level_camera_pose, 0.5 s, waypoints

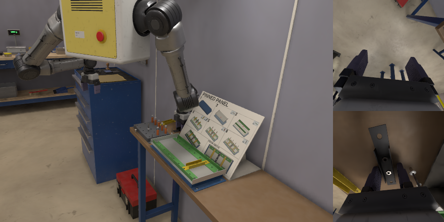R 109 613 1344, 0 100 0, 54 0 -84, 41. L -445 415 1427, 0 100 0, 86 0 -52, 94. Base. Camera 625, 1 35 94, 100 -3 0
R527653586500600500554500416041 L389604607500600500586500448094 B500500500

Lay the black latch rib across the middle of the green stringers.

R527653586500600500554500416015
